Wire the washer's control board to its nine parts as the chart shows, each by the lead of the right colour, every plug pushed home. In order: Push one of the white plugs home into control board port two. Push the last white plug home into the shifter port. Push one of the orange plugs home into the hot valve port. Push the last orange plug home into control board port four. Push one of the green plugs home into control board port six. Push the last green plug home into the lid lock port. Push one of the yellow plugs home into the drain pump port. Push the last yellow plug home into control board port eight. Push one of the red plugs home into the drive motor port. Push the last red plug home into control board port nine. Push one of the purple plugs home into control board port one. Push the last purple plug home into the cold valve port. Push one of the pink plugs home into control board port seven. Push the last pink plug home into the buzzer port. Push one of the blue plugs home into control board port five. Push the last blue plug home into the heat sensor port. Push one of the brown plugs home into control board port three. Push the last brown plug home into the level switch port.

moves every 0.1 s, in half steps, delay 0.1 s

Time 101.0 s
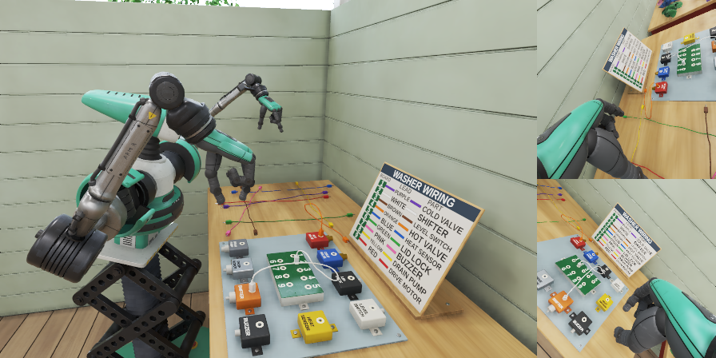C518 R482552386499600500591501542016t515525624i515568626m507543574r490540566l479539560e411570369 L504552579500600500423500563072t515512623i515395624m506456574r490460567l479461560e422551617

hold
hold
hold
hold
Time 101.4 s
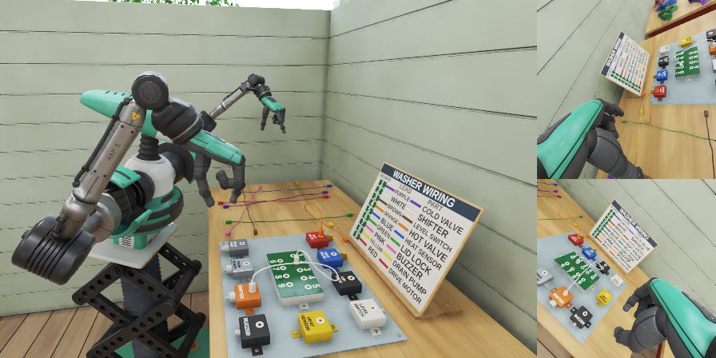C518 R480552386498600500591502540016t515525624i515568626m507543574r490540566l479539560e410570369 L505552578500600500424500564072t515512623i515395624m506456574r490460567l479461560e424551616

hold
hold
hold
hold
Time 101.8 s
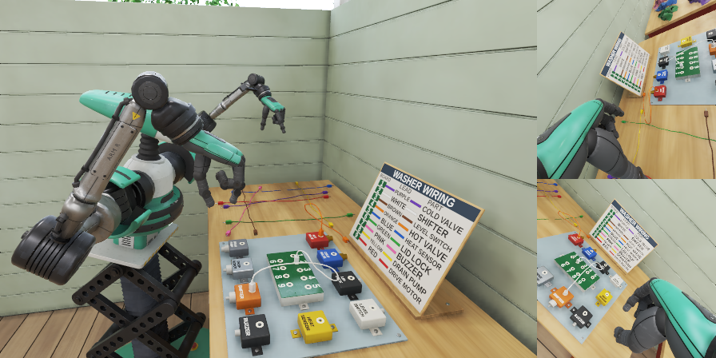C518 R480552385499600500591502541016t515525624i515568626m507543574r490540566l479539560e410570369 L505552577500600500424500564072t515512623i515395624m506456574r490460567l479461560e424551616

hold
hold
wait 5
L501502504498498500500
L506508511496492501500
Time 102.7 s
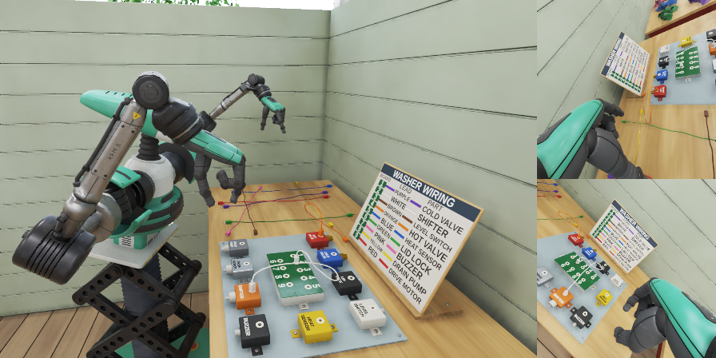C518 R480552385498600500591502541016t515525624i515568626m507543574r490540566l479539560e410570369 L505552577500600500423500564072t515512623i515395624m506456574r490460567l479461560e424552616

L513518525491482502500
L523530537487474503500e498524510
L531542547483466505500e495536513
L538554553480460508500e499546514
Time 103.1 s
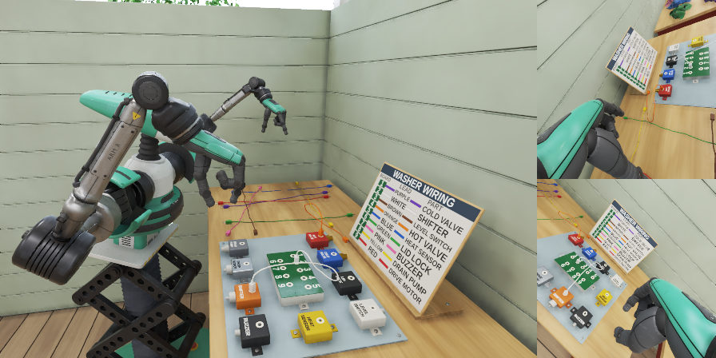C518 R480552385498600500591502541016t515525624i515568626m507543574r490540566l479539560e410570369 L508557583498600493415503553072t515512623i515395624m506456574r490460567l479461560e423557618

L546568554476454509500e509558514
L555582548473452511500e516566511
L564594536471452510500e521574508
L572604519471452512500e532574503
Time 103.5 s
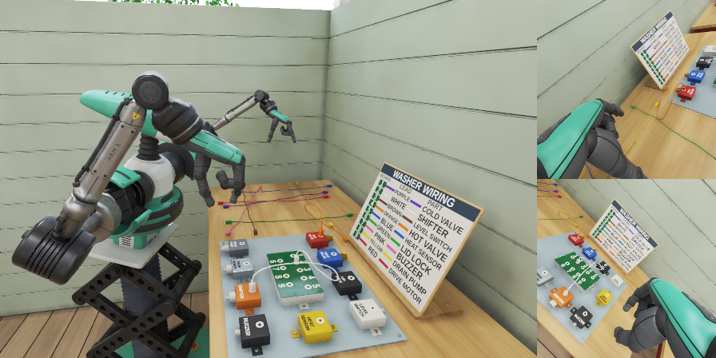C518 R480552385498600500591502541016t515525624i515568626m507543574r490540566l479539560e410570369 L518571592497597474403503524072t515512623i515395624m506456574r490460567l479461560e426570621

L578608496471454512500e542576496
L585610473475456513500e549570488
L591602443477462512500e562566478
L592594419480468510500e565556471
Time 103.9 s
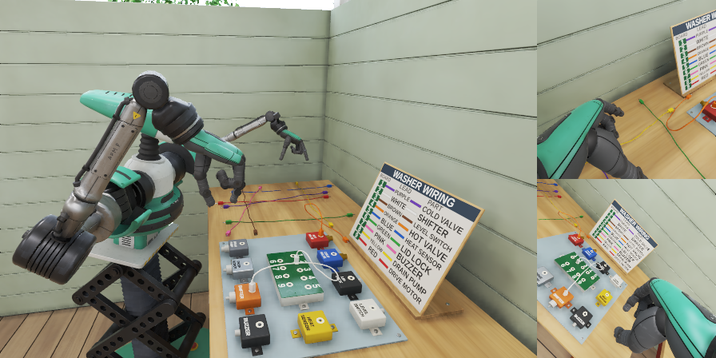C518 R480552386499600500591502541016t515525624i515568626m507543574r490540566l479539560e410570369 L534592589499589455400495493072t515512623i515395624m506456574r490460567l479461560e436585618

L589582396484472507500e571546463
L584564380489476502500e572532458
L576548369492482498500e571522453
L564534366495488495500e567510452
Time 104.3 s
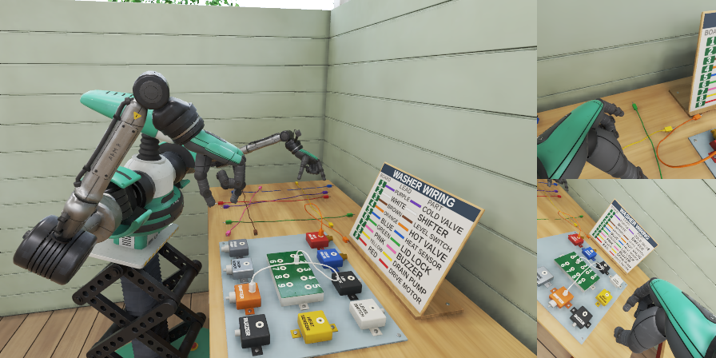C518 R480552385498600500591502541016t515525624i515568626m507543574r490540566l479539560e410569369 L552607567504584446404489476072t515512623i515395624m506456574r490460567l479461560e451592610

L554520368498490491500e563502452
L544510374498492489500e556496454
L535500387500496488500e548490457
L526496403500498488500e541488461
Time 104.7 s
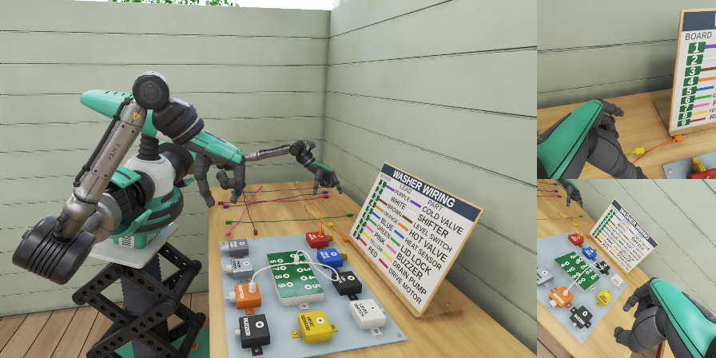C518 R480552385498600500591502541016t515525624i515568626m507543574r490540566l479539560e410570369 L563611541511582444405493471072t515512623i515395624m506456574r490460567l479461560e462592600

L518492422500498490500e531488470
L510496443502498492500e523490476
L506496462501500494500e513492486
L504496482
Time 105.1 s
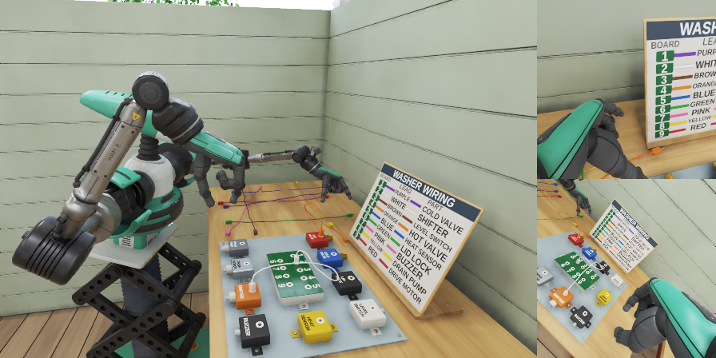C518 R480552385498600500591502541016t515525624i515568626m507543574r490540566l479539560e410569369 L567610526516582446405499470072t515512623i515395624m506456574r490460567l479461560e467590595

hold
hold
hold
hold
hold
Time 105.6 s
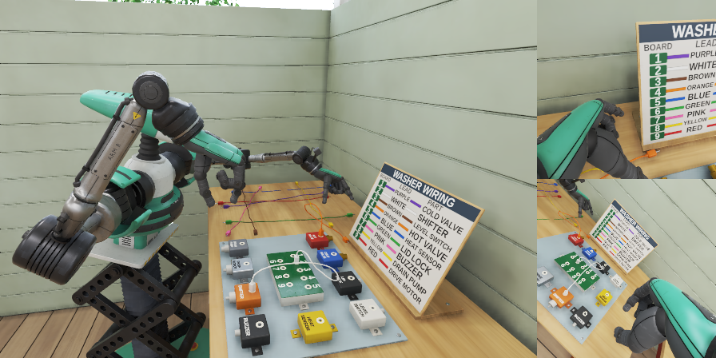C518 R480552385498600500591502541016t515525624i515568626m507543574r490540566l479539560e410570369 L567610525517582445404500470072t515512623i515395624m506456574r490460567l479461560e468589595

L500504500t500495502i500511502
L500510498t500489502i500517502
L501520496t500489501i500516501
L501526494t500488500i500511500
L502534492t500490500i500511500
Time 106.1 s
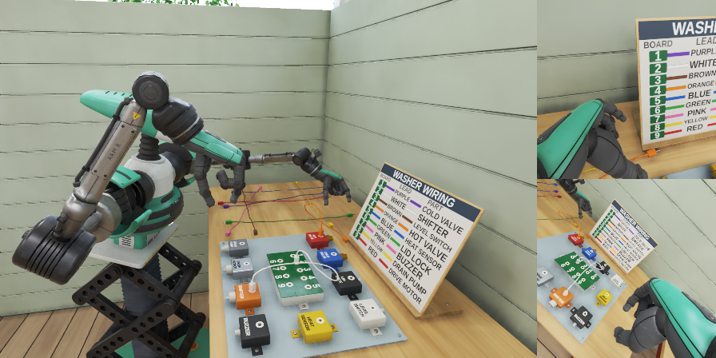C518 R480552385499600500591502541016t515525624i515568626m507543574r490540566l479539560e410570369 L567613524517582445404500471053t515501625i515411625m506456574r490460567l479461560e468591595

L502538492t500489500i500512500
L502538492t500488500i500512500
L502538492t500490500i500512500
L500538492t500490500i500505500
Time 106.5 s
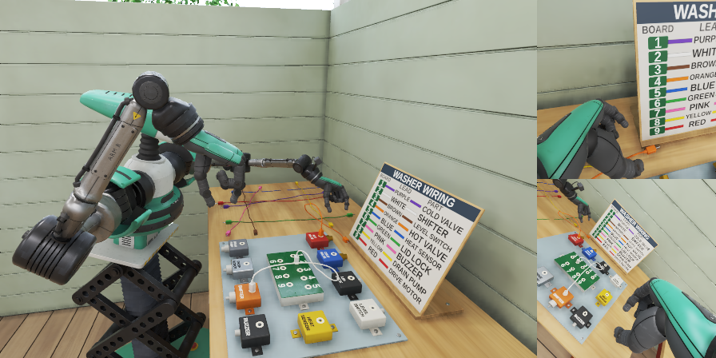C518 R480552385498600500591502541016t515525624i515568626m507543574r490540566l479539560e410570369 L567620523517582445404500470032t515488625i515425626m506456574r490460567l479461560e468594594

L502536492t500491500i500505500
L502534492t500490500
L502530492t500494499i501511498m500500499r500499499l500500499
L501524496t500499500i500502500m500500501
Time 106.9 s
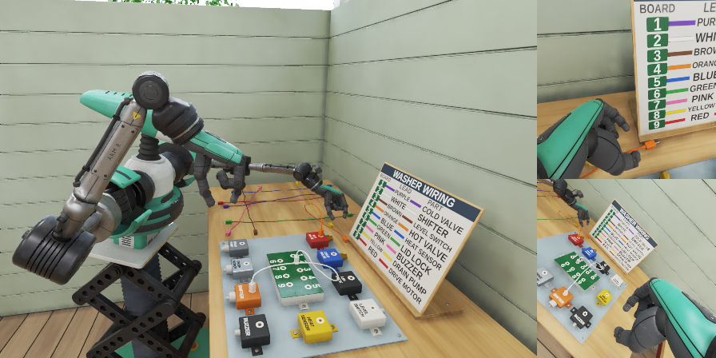C518 R480552385498600500591502541016t515525624i515568626m507543574r490540566l479539560e410570369 L568627521517582445404500471018t515477625i515431626m506456574r490460567l479461560e468597593

L500516498t500497499i500503499m500500501
L500508498t500499500i499496501m500500501
hold
hold
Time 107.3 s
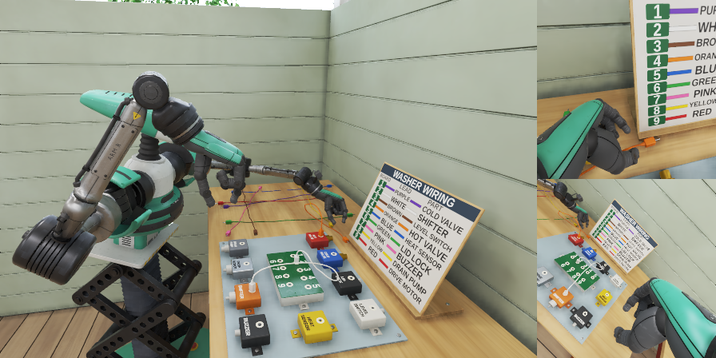C518 R480552385498600500591502541016t515525624i515568626m507543574r490540566l479539560e410570369 L568631520517582445404500470014t515475624i515434625m506456575r490459566l479461559e468597592

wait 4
L500498500
hold
hold
L501500496t500495500i500507500
L502500492t500489500i501511500
L505504487500502500500t500497500i500504499
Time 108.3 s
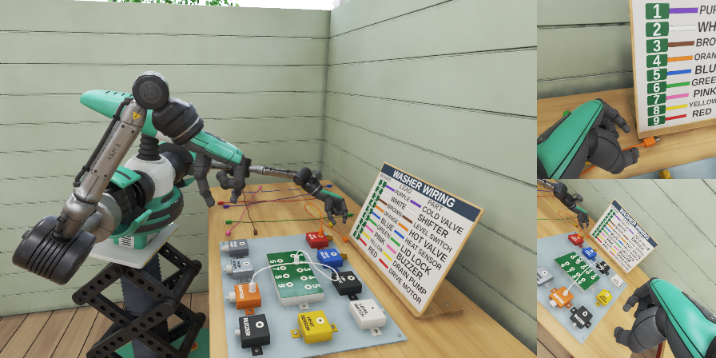C518 R480552385498600500591502541016t515525624i515568626m507543574r490540566l479539560e410570369 L568631520517582445404500470012t515473624i515435626m506456575r490459566l479461559e468598592

L506506483t500492498i501508497m500500498r500500498l500500499
L509508477500502500500t500498500i500503500m500500499r500500501l500500501
L509510475500502500500i500502501m500501500r500500501l500500501
L509510475500504500500t500499501i500500501m500500501l500500501
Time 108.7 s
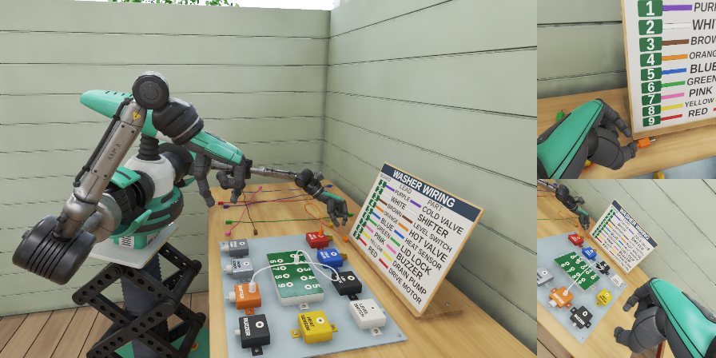C518 R480552385498600500591502541016t515525624i515568626m507543574r490540566l479539560e410570369 L570632516516582445404500472000t515465624i516443625m506456573r490460565l479461559e470599588

L509512477t500501500
L508512481500502498500t500495498i501506498m500500499r500500499l500500499e509498486
L505512485t500498500i500501500m500499500r499500500l501500500
L504510491t500497499i500502499m500500499
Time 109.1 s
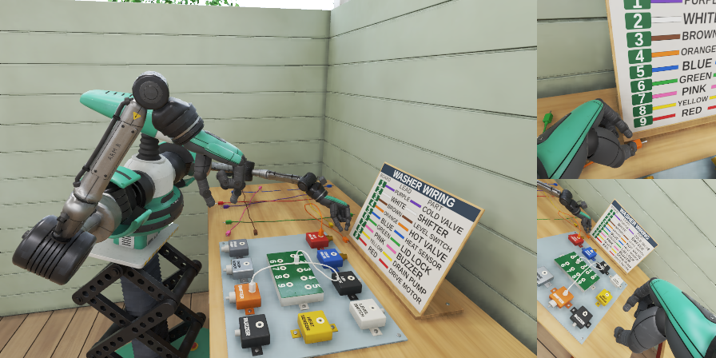C518 R480552385498600500591502541016t515525624i515568626m507543574r490540566l479539560e410570369 L571635512515582445403500474000t515464623i516446625m506457574r490460566l479461559e472599585

L501514494t501494499i501504499m500500498r500500498l500500498
L501510496t501489496i502510496m500500497r500500497l500500497
L500506498m500500497l501500497
Lt499503502i499495502m500500502r500500502l500500502
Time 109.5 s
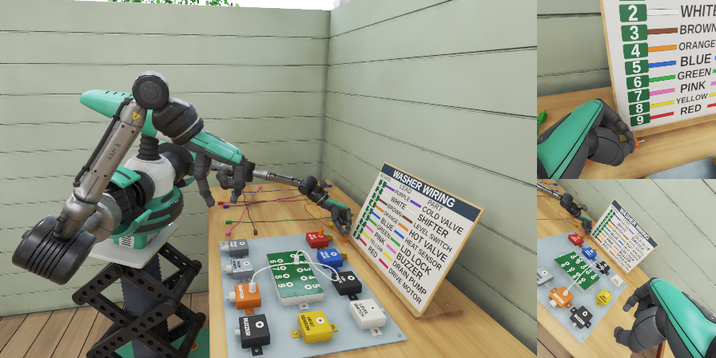C518 R480552385498600500591502541016t515525624i515568626m507543574r490540566l479539560e410570369 L572637510515582445404500474000t516459623i517448624m506456571r490460564l479461557e473600584

Lt499502501i499498501m500500502r500500502l500500502
Lt500501500i499500500m500500501r500499500l500499500
Lt500502500i500498500m500500501r500500501l500500501
Lt500502501
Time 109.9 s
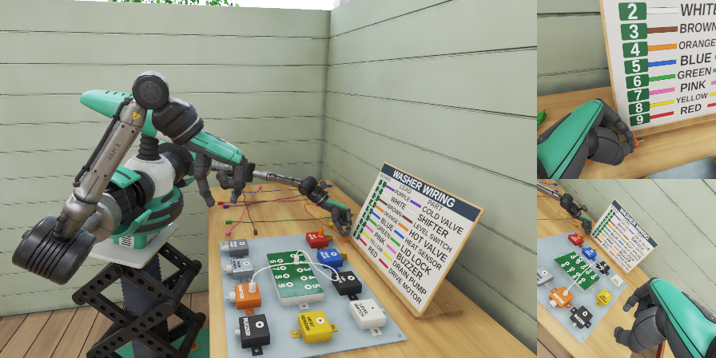C518 R480552385498600500591502541016t515525624i515568626m507543574r490540566l479539560e410570369 L572637510515582445404500474000t515461623i516447625m506456573r490459565l479460558e473600584

L500500500
L500504500m500500501
L500506500
L500508500
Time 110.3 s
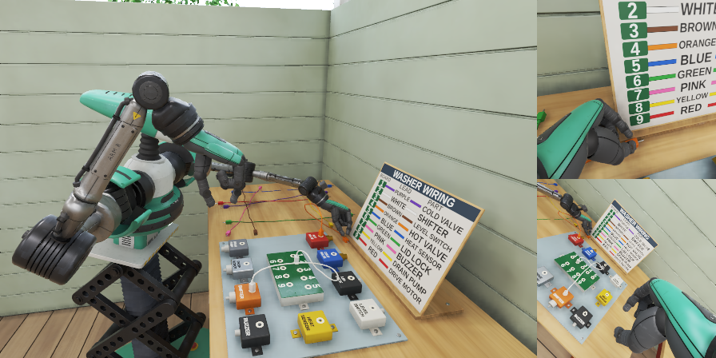C518 R480552385498600500591502541016t515525624i515568626m507543574r490540566l479539560e410570369 L572638510515582445404500474000t515463625i517444625m506456574r490460566l478461560e473600584

L500506500
L498508500
L500506500
L500506500
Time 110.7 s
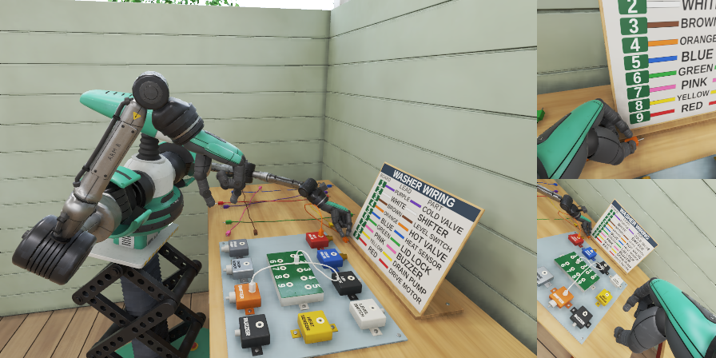C518 R480552385498600500591502541016t515525624i515568626m507543574r490540566l479539560e410570369 L572639510515582445404500474000t515463625i517444625m506456574r490460566l478461560e472601583

L500506500
L500508502
L500506502
Li499499501
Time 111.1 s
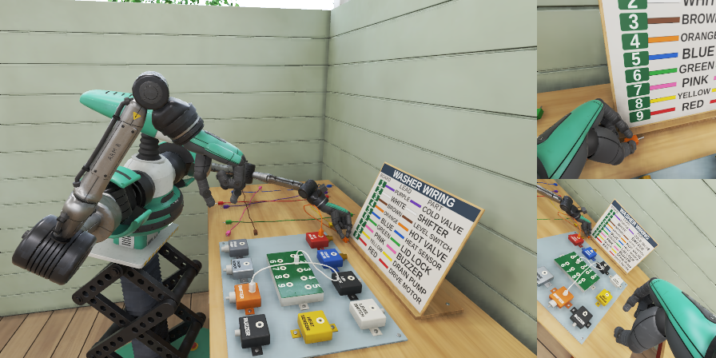C518 R480552385499600500591501541016t515525624i515568626m507543574r490540566l479539560e410570369 L572640510516582445404501474000t515463625i517444625m506456574r490460566l478461560e472601583

L500500500
hold
L500500500
hold
hold
